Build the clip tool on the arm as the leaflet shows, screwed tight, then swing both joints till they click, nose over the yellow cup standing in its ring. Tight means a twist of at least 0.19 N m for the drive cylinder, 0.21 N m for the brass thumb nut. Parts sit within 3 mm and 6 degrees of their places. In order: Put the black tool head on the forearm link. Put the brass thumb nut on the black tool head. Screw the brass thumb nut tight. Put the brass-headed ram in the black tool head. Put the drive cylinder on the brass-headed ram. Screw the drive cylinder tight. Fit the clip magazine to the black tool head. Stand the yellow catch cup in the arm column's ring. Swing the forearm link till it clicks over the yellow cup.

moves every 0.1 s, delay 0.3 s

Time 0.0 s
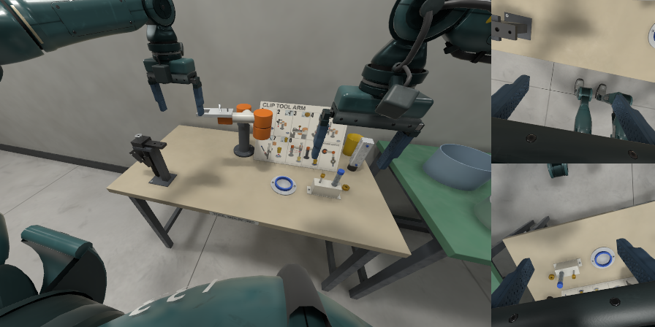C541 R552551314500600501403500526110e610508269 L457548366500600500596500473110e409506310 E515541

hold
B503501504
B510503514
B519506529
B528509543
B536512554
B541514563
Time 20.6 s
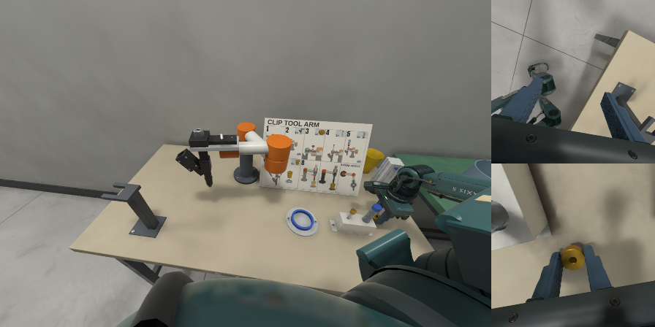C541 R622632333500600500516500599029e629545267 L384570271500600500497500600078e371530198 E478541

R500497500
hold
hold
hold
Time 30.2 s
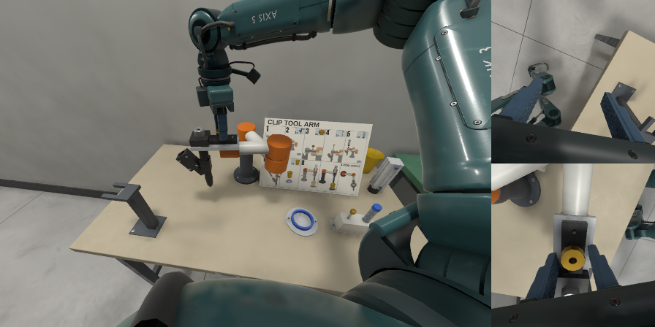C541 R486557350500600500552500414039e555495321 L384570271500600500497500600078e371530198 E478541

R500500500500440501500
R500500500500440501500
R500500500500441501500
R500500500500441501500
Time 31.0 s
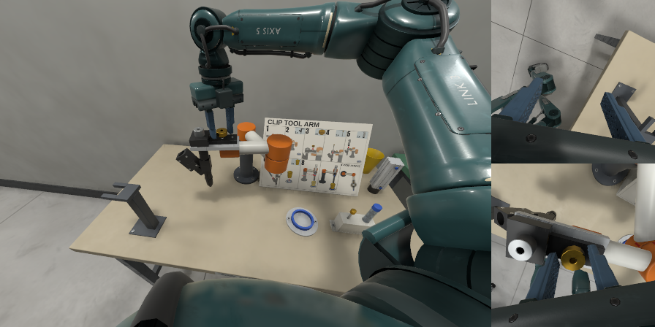C541 R486557350500600499572501569039e558505326 L384570271500600500497500600078e371530198 E478541

R500500500500441501500e501507503
R500500499500440500500
R500500500500440500500
R500500501500441501500
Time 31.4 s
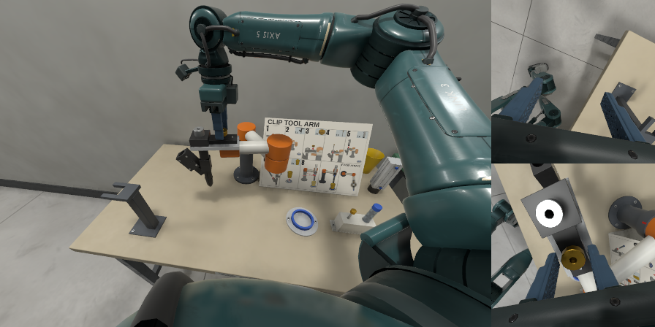C541 R486556350500600500491500600039e558509328 L384569271500600500497500600078e371530198 E478541

R500500500500441501500e500507503
R500500500500440500500
R500500500500440500500
R500500500500440501500
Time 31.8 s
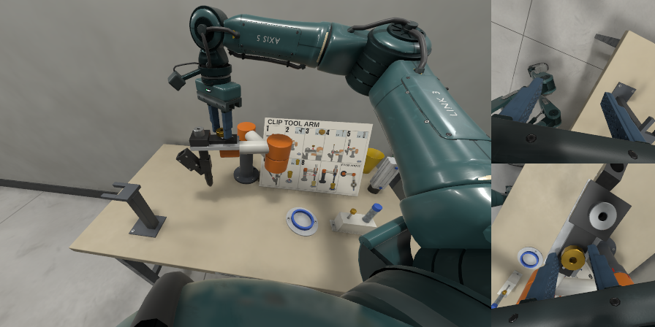C541 R486556350500600500416500555039e558513330 L384569271500600500497500600078e371530198 E478541

R501500500500441501500e501504501
R500500500500444500500
R500500500500459500500
R500500500500477500461
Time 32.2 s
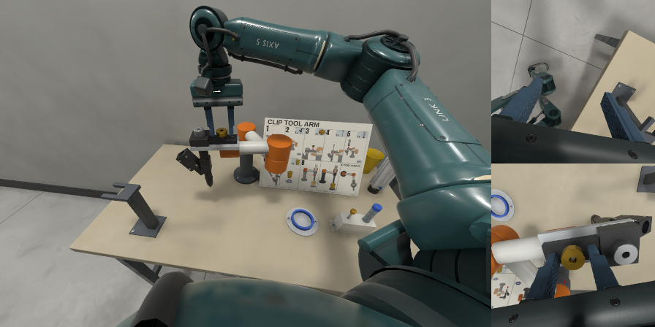C541 R486556350500600500409500458039e558516331 L384570271500600500497500600078e371530198 E478541

R500500500500490500500
hold
hold
R500500500500505500500
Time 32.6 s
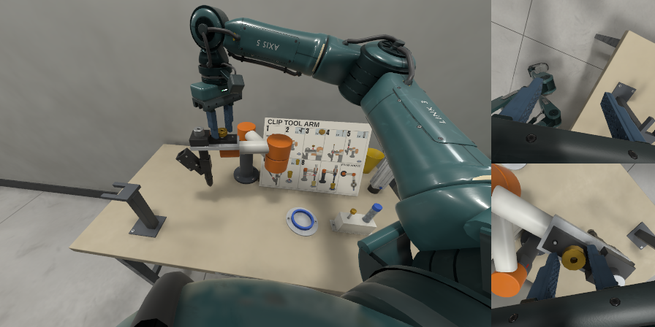C541 R486556350500600500434500425030e557517331 L384569271500600500497500600078e371530198 E478541

R500500500500525500500
R500500500500547500500
R500500500500558500500e501492498
R500500500500559499500
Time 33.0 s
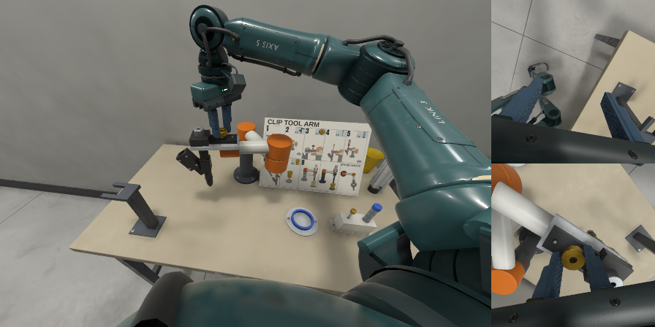C541 R486556350500600500429500430029e557517331 L384569271500600500497500600078e371530198 E478541

R500500500500560499500
R500500500500560499500
R500500500500560499500e500490496
R500500500499559499500
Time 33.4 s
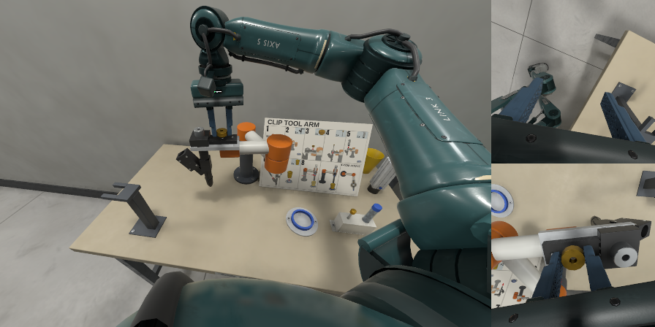C541 R486556350500600500400500507029e558514330 L384570271500600500497500600078e371530198 E478541

R500500500499560499500
R500500500500560499500
R500500500500560499500e499490496
R500500500499560499500
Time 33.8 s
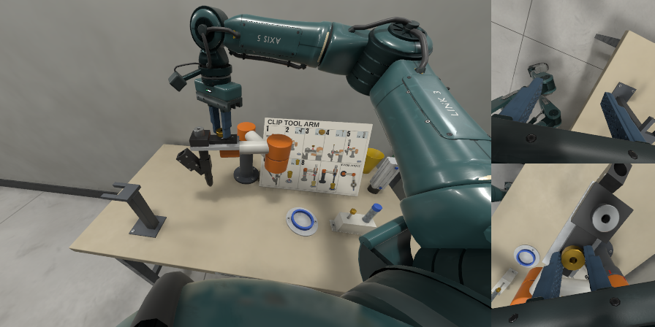C541 R486556350500600500443500582029e558511329 L384570271500600500497500600078e371530198 E478541

R500500500499560499500
R500500500499559499500e499489495
R500500499500559500500
R500500499500560500500
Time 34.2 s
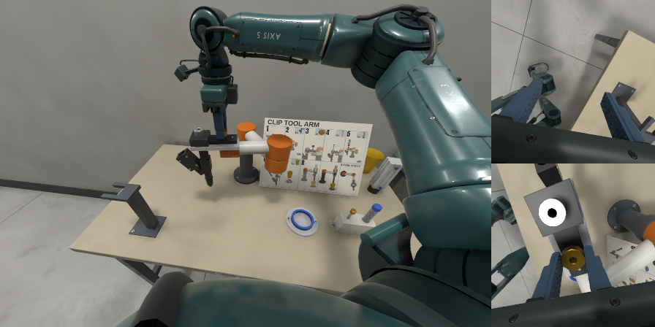C541 R486556350500600500529500596029e558507327 L384570271500600500497500600078e371530198 E478541

R500500500500560499500
R500500500499560499500e497488493
R500500500500560499500
R500500500500559499500
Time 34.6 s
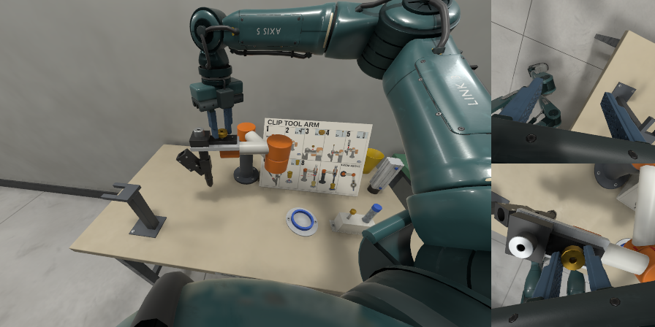C541 R486557350500600500593500537029e557503325 L384570271500600500497500600078e371530198 E478541

R500500500500559499500
R500500500499560499500
R500500500499560499500e494486490
R500500500499558499500
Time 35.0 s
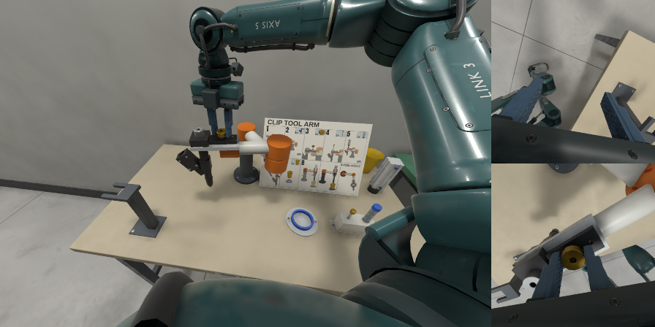C541 R486557350500600500587500451029e556497322 L384570271500600500497500600078e371530198 E478541

R500500500500551499500
R500500500500541499500
R500500500499524500500
hold
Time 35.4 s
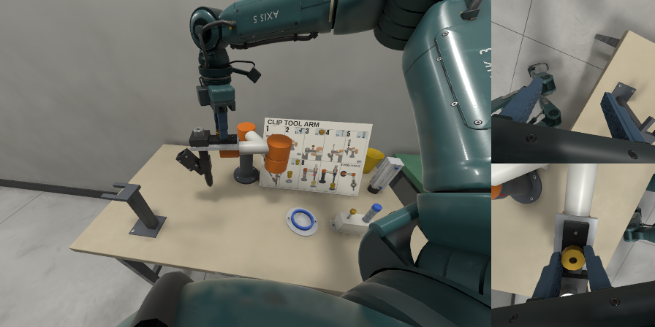C541 R486557350500600500509500400029e554492318 L384570271500600500497500600078e371530198 E478541

hold
R500500500500500500510
hold
hold
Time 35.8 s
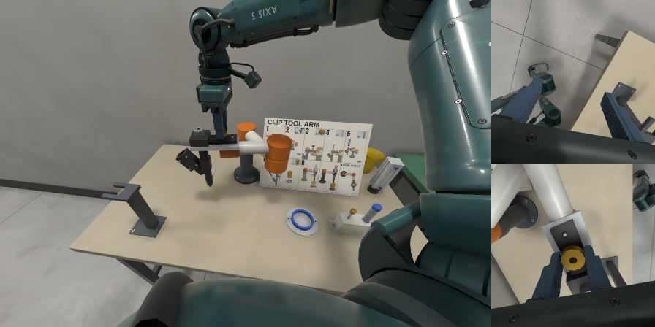C541 R486557350500600500488500401029e553491317 L384570271500600500497500600078e371530198 E478541

hold
R500500500499495500500
R500500500500475500500
R500500500500453500500
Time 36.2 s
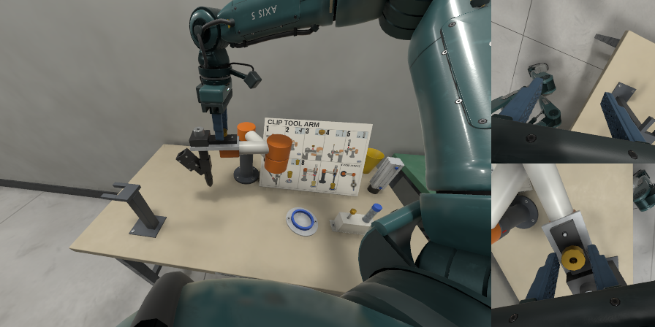C541 R486557350500600500488500401039e553490317 L384570271500600500497500600078e371530198 E478541

R501501500500442500500
R500500500500441501500
R500500500500440501500e504510507
R500500500500440500500
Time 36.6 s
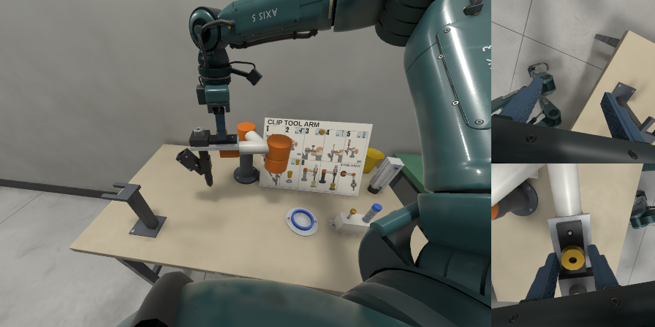C541 R486557350500600500535500406039e555495320 L384570271500600500497500600078e371530198 E478541

R500500500500441500500
R500500500500441501500
R500500500500440501500
R500500500501440501500e502509505
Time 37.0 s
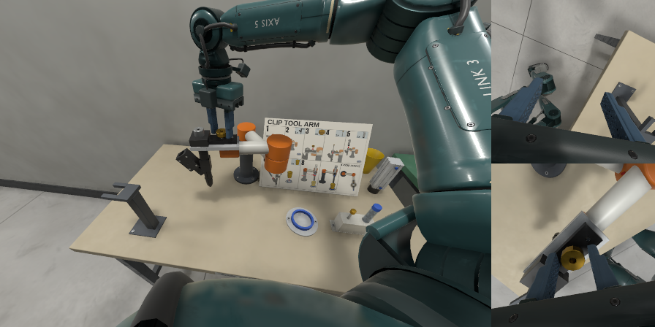C541 R486557350500600500598500480039e556500324 L384570271500600500497500600078e371530198 E478541

R500500500500441501500
R500500500500441501500
R500501500500440501500
R500500500500440500500e500509504
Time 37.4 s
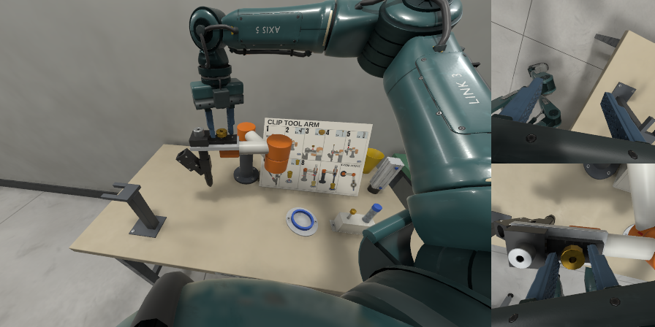C541 R486556350500600500577500564039e557505326 L384570271500600500497500600078e371530198 E478541

R500500500501441500500
R500500500500440501500
R500500500500440501500e500507503
R500500500500441501500
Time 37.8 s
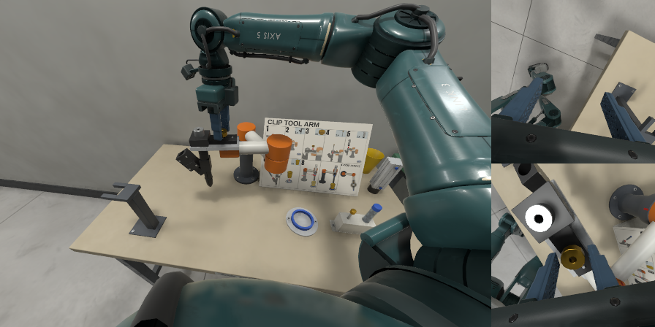C541 R486556350500600500509500600039e558509328 L384570271500600500497500600078e371530198 E478541

R500500500500440500500
R500500500500440500500
R500500500500441501500e500506502
R500500500500441501500
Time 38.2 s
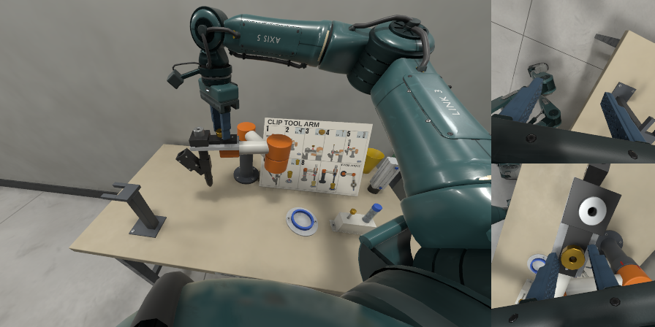C541 R486556350500600500428500569039e558513330 L384570271500600500497500600078e371530198 E478541

R500500500501440500500
R500500500500443500500
R500501500500459500500
R500500500500477500461
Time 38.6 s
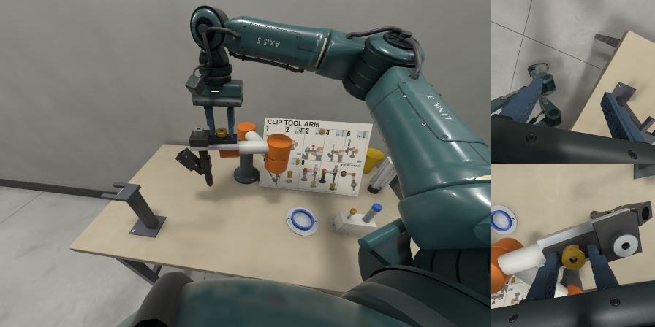C541 R486556350500600500403500475039e558516331 L384569271500600500497500600078e371530198 E478541

R500500500500490500500
hold
hold
R500500500500505500500e501496499
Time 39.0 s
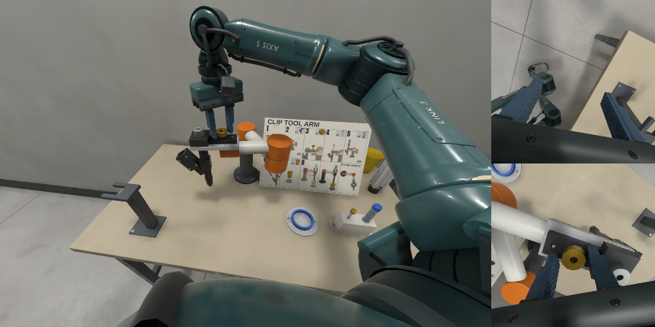C541 R486556350500600500421500438033e557518331 L384569271500600500497500600078e371530198 E478541

R500500500500525500500e501493498
R500500500500547500500
R500500500500558500500
R500500500500560499500
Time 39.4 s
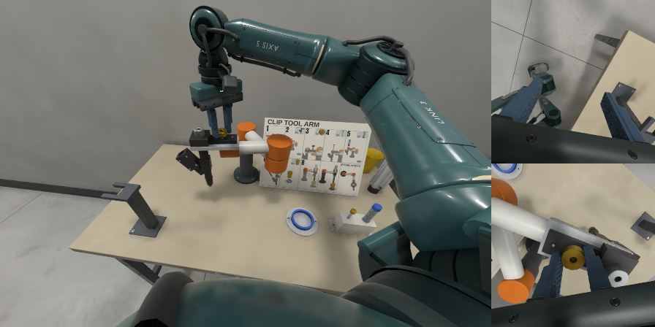C541 R486557350500600500417500444029e557516331 L384570271500600500497500600078e371530198 E478541

R500501500500560499500
R500500500500559499500e501492497
R500500500499559499500
R501500500499560499500e500490496
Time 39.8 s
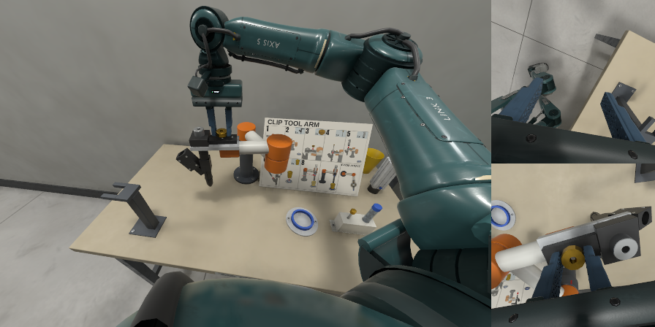C541 R486556350500600500403500525029e558514330 L384570271500600500497500600078e371530198 E478541

R501500500500560499500
R501500500500560499500
R500500500499559499500
R500500500499559499500e499489495
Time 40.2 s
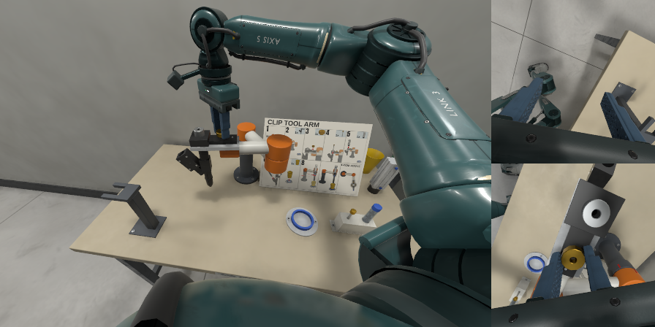C541 R486557350500600500459500591029e558510329 L384570271500600500497500600078e371530198 E478541

R500500500500560499500
R500500500500560499500
R500500500500560500500
R500500500500560500500
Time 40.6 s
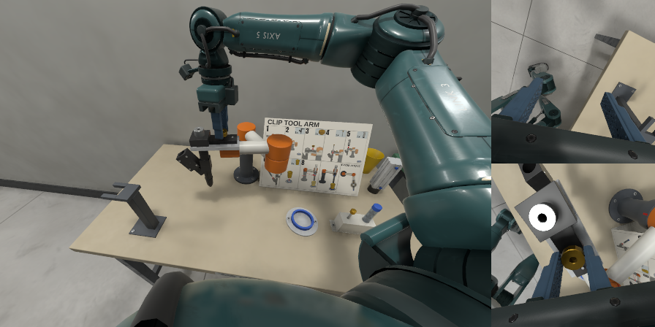C541 R486557350500600500546500589029e558506327 L384570271500600500497500600078e371530198 E478541

R500500500500560499500e497487493
R500500499499560499500
R500500499499559499500
R500500499500559499500
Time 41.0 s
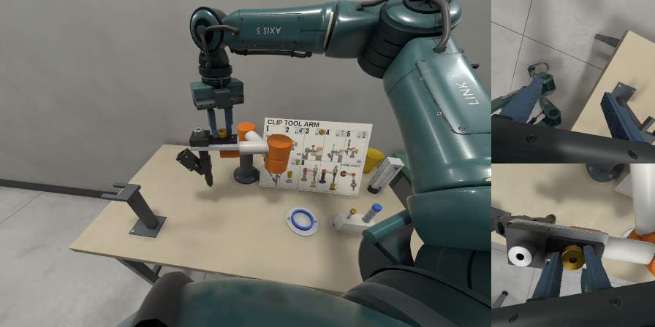C541 R486557350500600500598500519029e557502324 L384570271500600500497500600078e371530198 E478541

R500500500500560499500e495486491
R500500500499560499500
R500500500499560499500
R500500500499557499500
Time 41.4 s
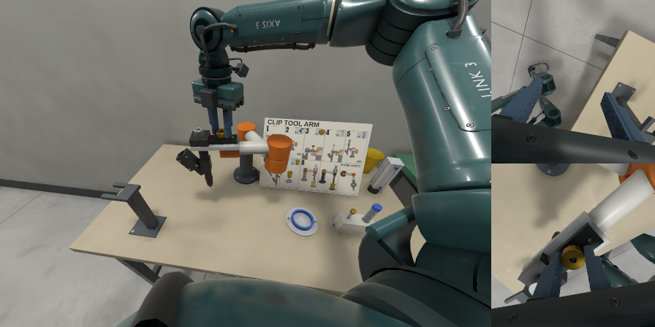C541 R486557350500600500576501435029e556496321 L384570271500600500497500600078e371530198 E478541

R500500500499541499500
R500500500500524500500
R500500500500511500500
hold
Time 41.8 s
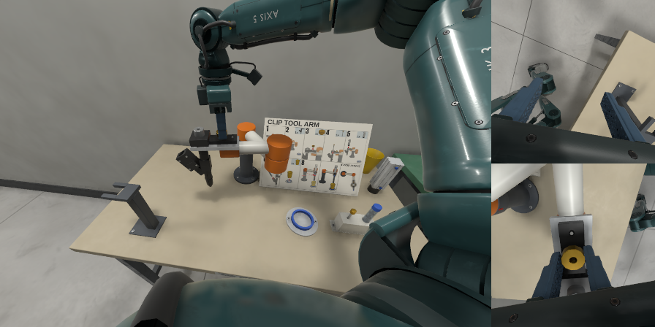C541 R486557350500600500502500400029e553492318 L384570271500600500497500600078e371530198 E478541

hold
R500500500500500500510
hold
hold
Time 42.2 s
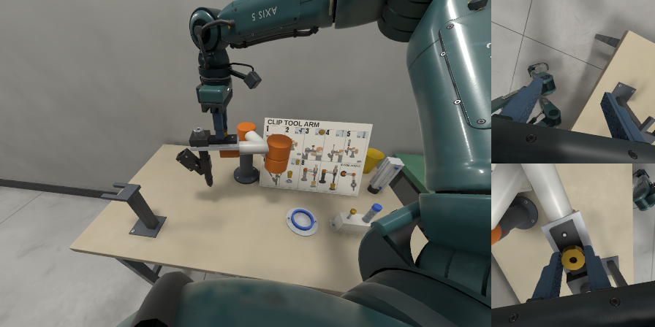C541 R486557350500600500487500401029e553491317 L384570271500600500497500600078e371530198 E478541

hold
R500500500500496500500
R500500500500475500500
R500500500500452500500
